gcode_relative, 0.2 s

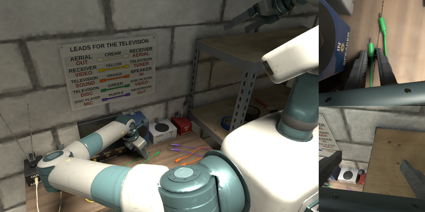R 551 -330 621, 79 14 -59, 7 -99 -14, 128. L 628 70 16, 10 -38 -92, -97 -26 0, 21. Base. Camera -127 425 817, 74 -43 -52, -48 -87 3

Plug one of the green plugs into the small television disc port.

T2 G91 G1 X0.0 Y0.0 Z0.0 A0.0 B0.0 C0.0 S18.0
